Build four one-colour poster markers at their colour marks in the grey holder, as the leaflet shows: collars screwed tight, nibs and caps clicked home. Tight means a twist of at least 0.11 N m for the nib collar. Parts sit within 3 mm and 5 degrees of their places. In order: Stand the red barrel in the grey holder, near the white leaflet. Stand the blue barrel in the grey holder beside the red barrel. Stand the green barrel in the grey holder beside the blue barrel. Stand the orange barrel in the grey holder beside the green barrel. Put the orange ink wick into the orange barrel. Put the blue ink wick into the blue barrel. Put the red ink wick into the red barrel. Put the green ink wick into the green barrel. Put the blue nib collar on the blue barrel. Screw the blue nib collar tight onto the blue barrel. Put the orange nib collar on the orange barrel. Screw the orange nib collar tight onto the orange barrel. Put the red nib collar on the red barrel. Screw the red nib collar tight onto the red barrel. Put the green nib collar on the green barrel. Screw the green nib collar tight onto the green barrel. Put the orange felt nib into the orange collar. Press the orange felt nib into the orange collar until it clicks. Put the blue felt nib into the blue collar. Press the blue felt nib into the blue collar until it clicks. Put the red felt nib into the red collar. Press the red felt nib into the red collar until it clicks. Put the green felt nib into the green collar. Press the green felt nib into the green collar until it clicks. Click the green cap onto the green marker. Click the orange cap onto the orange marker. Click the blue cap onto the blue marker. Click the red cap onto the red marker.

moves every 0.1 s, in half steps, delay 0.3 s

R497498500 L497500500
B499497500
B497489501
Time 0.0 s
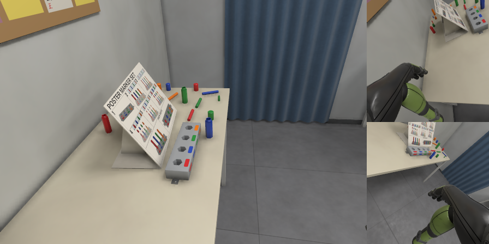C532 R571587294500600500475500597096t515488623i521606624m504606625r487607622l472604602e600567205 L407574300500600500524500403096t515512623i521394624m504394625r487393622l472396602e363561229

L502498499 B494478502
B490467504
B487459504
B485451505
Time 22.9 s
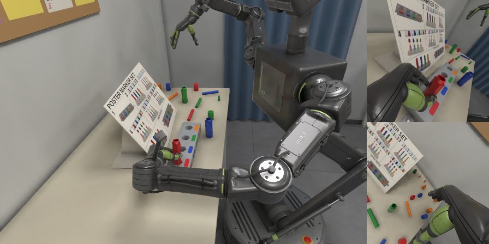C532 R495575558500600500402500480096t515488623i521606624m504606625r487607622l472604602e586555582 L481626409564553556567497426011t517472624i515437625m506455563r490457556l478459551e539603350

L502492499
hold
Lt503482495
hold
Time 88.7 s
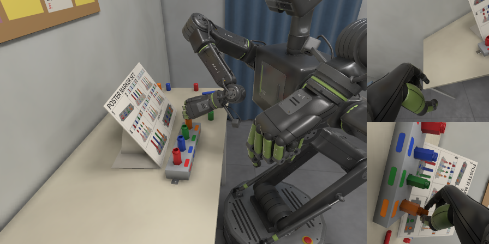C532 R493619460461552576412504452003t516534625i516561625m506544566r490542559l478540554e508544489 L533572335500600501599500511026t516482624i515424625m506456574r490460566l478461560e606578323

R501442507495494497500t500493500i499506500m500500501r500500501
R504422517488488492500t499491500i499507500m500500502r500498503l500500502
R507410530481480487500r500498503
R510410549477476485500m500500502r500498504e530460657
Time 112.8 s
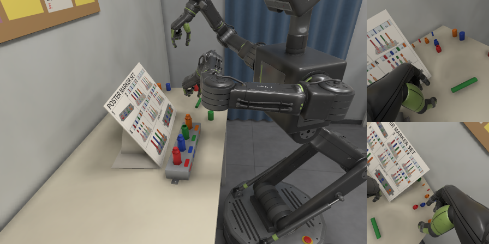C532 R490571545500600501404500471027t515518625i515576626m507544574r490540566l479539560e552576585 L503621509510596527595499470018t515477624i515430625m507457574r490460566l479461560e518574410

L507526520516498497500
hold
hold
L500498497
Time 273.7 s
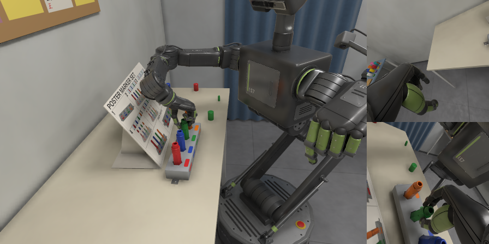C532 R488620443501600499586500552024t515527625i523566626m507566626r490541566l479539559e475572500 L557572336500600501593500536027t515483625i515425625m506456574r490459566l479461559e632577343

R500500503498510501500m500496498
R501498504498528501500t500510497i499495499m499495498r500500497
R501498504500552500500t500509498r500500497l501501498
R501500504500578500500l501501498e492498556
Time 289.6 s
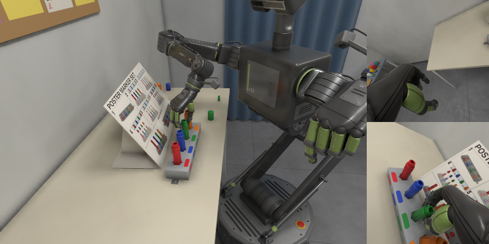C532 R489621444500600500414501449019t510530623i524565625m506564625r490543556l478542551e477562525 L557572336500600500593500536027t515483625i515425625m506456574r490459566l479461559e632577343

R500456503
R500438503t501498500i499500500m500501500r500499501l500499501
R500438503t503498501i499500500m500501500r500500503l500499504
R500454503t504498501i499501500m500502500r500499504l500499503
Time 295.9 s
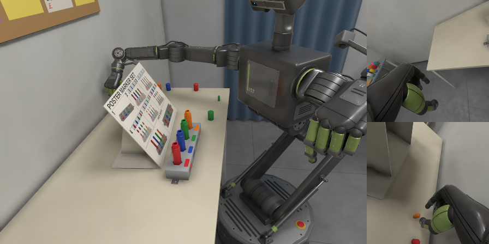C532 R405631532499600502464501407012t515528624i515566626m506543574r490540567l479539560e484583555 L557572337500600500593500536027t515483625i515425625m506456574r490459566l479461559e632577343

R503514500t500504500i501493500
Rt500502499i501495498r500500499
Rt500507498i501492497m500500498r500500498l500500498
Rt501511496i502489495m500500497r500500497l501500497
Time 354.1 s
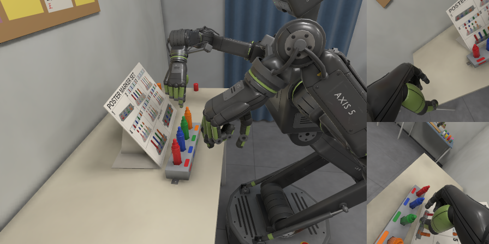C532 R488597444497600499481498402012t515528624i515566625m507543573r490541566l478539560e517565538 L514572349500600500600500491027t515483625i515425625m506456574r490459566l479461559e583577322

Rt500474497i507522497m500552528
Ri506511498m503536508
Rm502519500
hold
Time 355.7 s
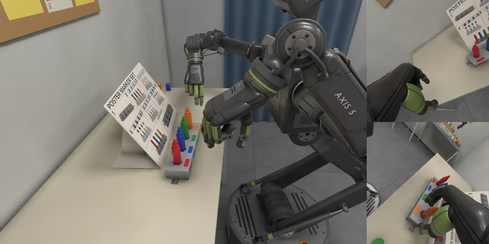C532 R507610474498600498490498400050t515514624i523580626m506578625r490540566l478539560e534576567 L514572349500600500600500491027t515483625i515425625m506456574r490459566l479461559e583578322

R525548542502496499500t500499500i500499500m501500500r501500500l501500500
R512528521502496499500t500505500i500498500m500498500r500500499l500500499
R502508506t500500501i500502500m500501500r500500501l500500501
Rt500501500i500501500
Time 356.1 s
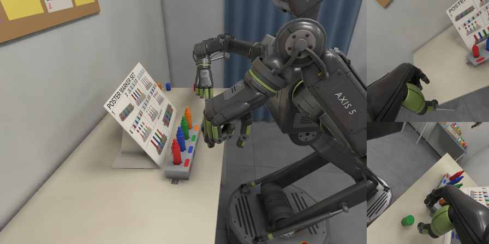C532 R517622490499600499496499400045t515516624i523576625m506576625r490540566l478539560e550583579 L514572349500600500600500491027t515483625i515425625m506456574r490459566l479461559e583578322

Rm500501500
hold
hold
R503518503t500505500i500495500m500496500l500500499e504500502
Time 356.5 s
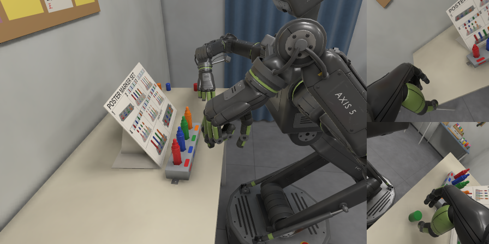C532 R518626492500600500498500400042t515518625i523575625m506575625r490540566l479539560e552585581 L514572349500600500600500491027t515483625i515425625m506456574r490459566l479461559e583578322

R503536503e507502505
R503544503i500495500m500496500e504512499
R500546503t500504500i500495500m500496500e503518500 Le502498499
R498540501t500504500i500495500m500496500
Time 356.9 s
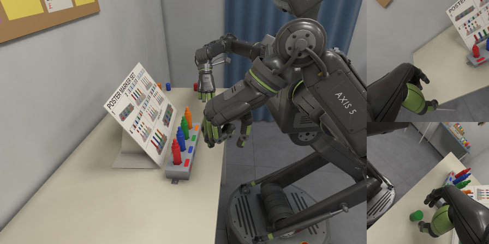C532 R519628492500600500498500400039t515520624i523573625m506574625r490540567l479539560e553585581 L514572349500600500600500491027t515483625i515425625m506456574r490459566l479461559e583577322

R500530500i500495500m500496500
R500512500t500504500i500495500m500496500
Rt500504500i500495500m500496500
Rt500504500i500497500m500496500
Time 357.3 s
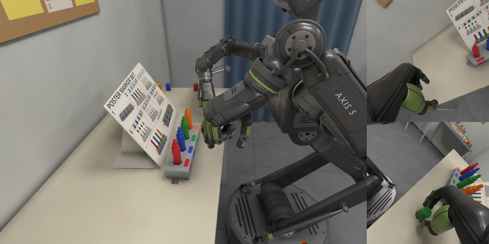C532 R519638493500600500498500400028t515525624i523567625m506569625r490540567l478539559e553588581 L514572349500600500600500491027t515483625i515425625m506456574r490459566l479461559e584578322

Rt500499500i500501500m500495500
Rt500506498i500497499m500498499r500500499
R501496502t501512497i499494498m500497498r500500497l501500498
R501482502t501514497
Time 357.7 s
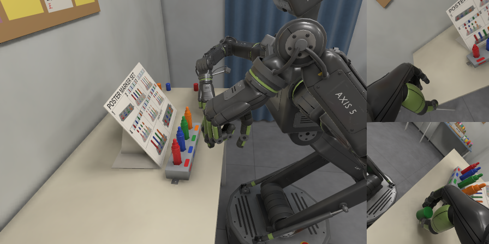C532 R519639493500600500498500400023t515527625i524564626m506565625r490540567l478539559e553588581 L514572349500600500600500491027t515483625i515425625m506456574r490459566l479461559e584577322

R500460500t501511497m500496498r500500497l501501497
R497432497500506500500i499494498r500500497
R495410491500510500500r500500497l501500498
R488402479500512500500r500500497l500500498
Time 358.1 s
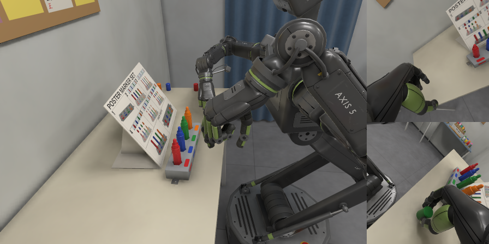C532 R519635493500600500498500400021t515529624i524564625m506566625r490540564l479539557e553587581 L514572349500600500600500491027t515483625i515425625m506456574r490459566l479461559e584577322

R477402467500514500500t501511498m500495499r500500497l500500498e458458475
R469410450500514497500t501512497i499493498l500500498e441448458
R463422437500514497500r500501497l500501498e433450444
R456436425500514500500m500495498l500501498
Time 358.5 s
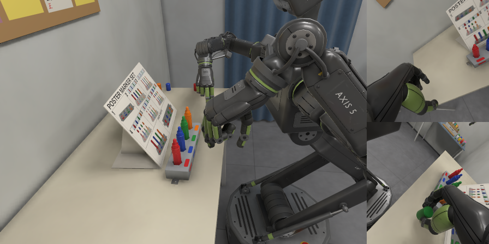C532 R516617489499600500491499400021t515528624i524564625m506565625r490540561l479540555e550582580 L514572349500600500600500491027t515483625i515425625m506456574r490459566l479461559e584577322

R450448419498516501500
R447462414498516501500t501513496m500494497r500501499l500501499
R444474411498514501500t501515496i499492498l500501499
R444488408498514501500m500493498r499501499
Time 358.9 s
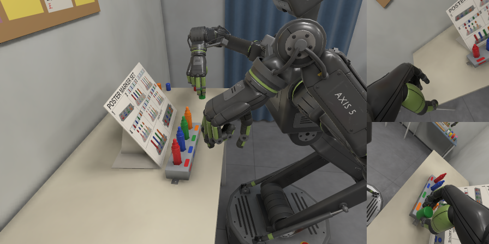C532 R507601474501600500480500402021t515528624i524563625m506565625r490541558l479541552e536571568 L514572349500600500600500491027t515483625i515425625m506456574r490459566l479461559e583578322

R447498411498514501500r499501499e457478414
R455510428498512501500
R468516449498508501500
R484514474
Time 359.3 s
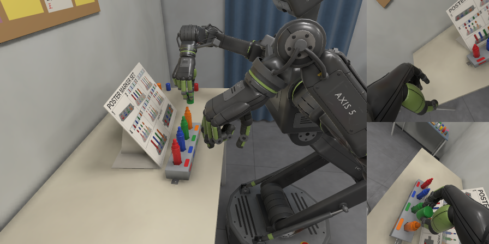C532 R494596454501600500469500405021t515529624i524563625m506565625r490542557l478542551e523565550 L514572349500600500600500491027t515483625i515425625m506456574r490459566l479461559e583577322

R495506494500502503500
hold
R503498503498500501500
Rt502518494i498490497m499491496r500501500
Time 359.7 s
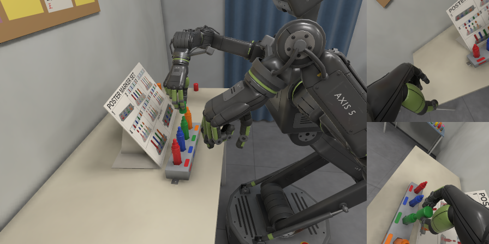C532 R488599444501600500464500407021t515529624i524563625m506565625r490542556l478542551e517564538 L514572349500600500600500491027t515483625i515425625m506456574r490459566l479461559e583577322

R503508503498500501500t503529489i497484495m499486494
R504516502t504534485i497482493m499484492
R503518500497500500500t504534485i497481493m500483492
R501516502t504534485
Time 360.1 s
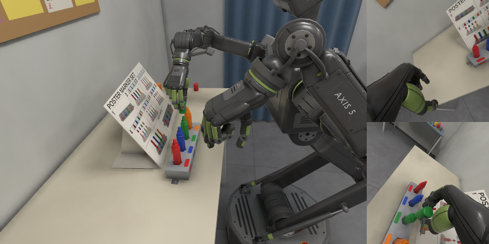C532 R488600445500600499464499407020t515529624i524563625m506565625r490543556l478542551e517565539 L514572349500600500600500491027t515483625i515425625m506456574r490459566l479461559e583577322

R503516503
R501516502r500500499
R501524502t503528490i497485495m499487495
R501534502t502525491i498486495m499488495
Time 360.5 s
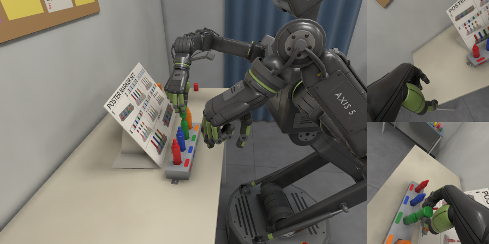C532 R488604445500600498464498407019t515530624i524563625m507564625r490543556l478542551e517567540 L514572349500600500600500491027t515483625i515425625m506456574r490459566l479461559e583577322

R501532502
R501524502m499488495
R503520503e500502500
R503522503t503527490m499487494
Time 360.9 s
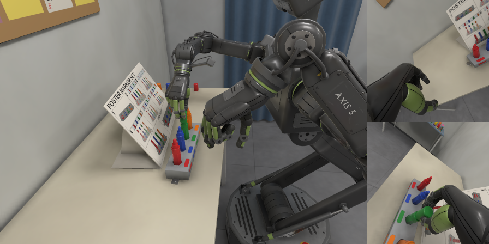C532 R488610444500600498464498407019t515529624i525563625m507565625r490543556l478542551e517570540 L514572349500600500600500491027t515483625i515425625m506456574r490459566l479461559e583577322

Rt504530488i496484494m499486494
R500516503t504533486i496483493m499484493
R500500503t504535484i496482493
R500484503
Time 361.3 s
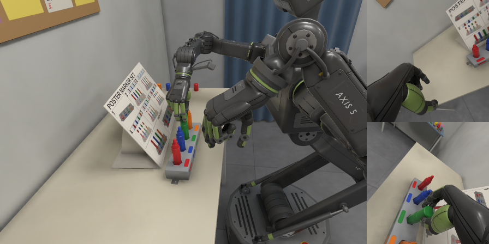C532 R489612444499600497464497407019t515529624i525562625m506564624r490543556l478542551e517571540 L514572349500600500600500491027t515483625i515425625m506456574r490459566l479461559e583577322

R500482503t505535485
hold
hold
hold
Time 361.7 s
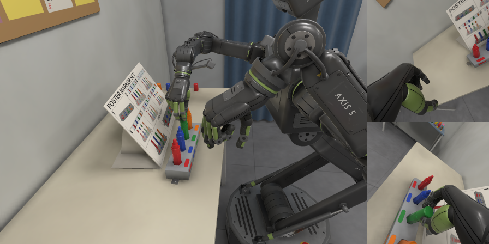C532 R488610444500600498464498407019t515530624i524562625m506564625r490543556l478542551e517570540 L514572349500600500600500491027t515483625i515425625m506456574r490459566l479461559e583578322

R501496502
hold
R501498502t502524492i498488496m500489496
R501506502t500506499i499497499m500497499
R501510502t500498500i500502500m500501500
R501506502500502500500t500497500i500504500m500504500
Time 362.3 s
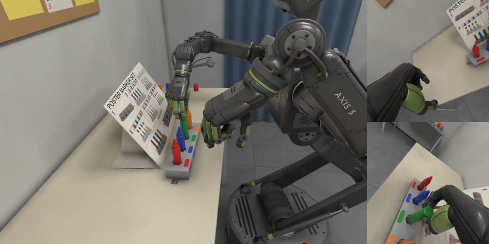C532 R488610444500600498464498407019t515530624i524562625m506564625r490543556l478542551e517569540 L514572349500600500600500491027t515483625i515425625m506456574r490459566l479461559e583577322

Rt500494500i500507500m500507500r500500501l500500501
Rt501494500i500507500m500507500r500500503l501498503
R503488503t501492500i500509500m500509500r500499504l501497503
R503466503m500505500r500498507l501497504
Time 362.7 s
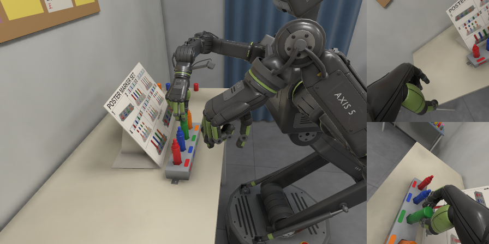C532 R488611444500600498463499407024t514527624i524565625m506566625r490543556l478542551e517570540 L514572349500600500600500491027t515483625i515425625m506456574r490459566l479461559e583577322

R499444511500504500500l500499505
R492434538500518500500r500501503
R484438568501530502500r500500502e530460545
R478452589501534502500r500500502l501500502e537468557
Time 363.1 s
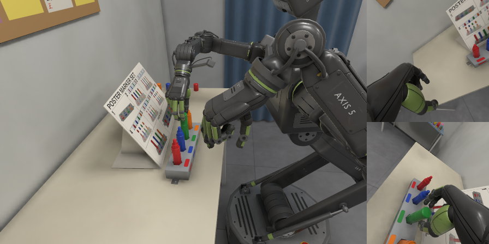C532 R488608445500600498463498407041t515519624i524574625m506576625r490541560l479539554e517569540 L514572349500600500600500491027t515483625i515425625m506456574r490459566l479461559e583577322

R473468598500536500500e540482560
R471478602500538500500r500499501
R471484602500536500500r500499501
R474490603502536499500
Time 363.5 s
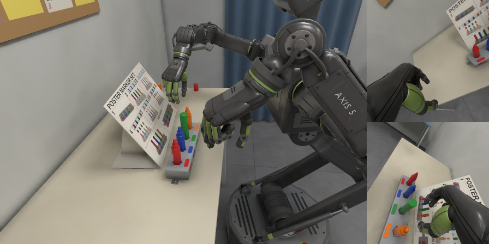C532 R484595460499600499443498418043t515518624i524575625m506576625r490541565l479539559e525561552 L514572349500600500600500491027t515483625i515425625m506456574r490459566l479461559e583577322

R474492603502536499500
R471494602501536502500e542502543
R469498604501536502500e542502541
R471500605500536500500
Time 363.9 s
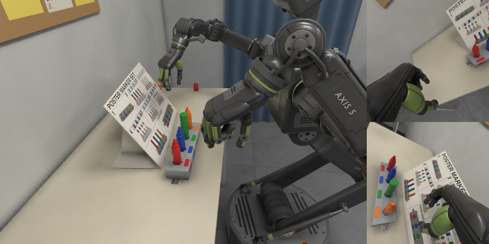C532 R479592480499600499425499434043t515518624i524575625m506576625r490540566l479539559e532562562 L514572349500600500600500491027t515483625i515425625m506456574r490459566l479461559e583577322

R472504604500536500500
R472508604502536499500
R469508604502536499500
R471512602501536502500
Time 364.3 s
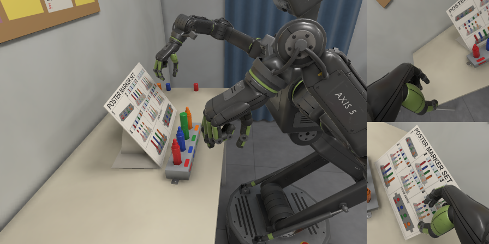C532 R472592506499600499408499460043t515518624i524575625m506576625r490540566l479539559e543564573 L514572349500600500600500491027t515483625i515425625m506456574r490459566l479461559e584577322

R472514601501538502500e525508518
R471518602500538500500e522502513
R471520602500536500500e517506512
R471524600501536502500
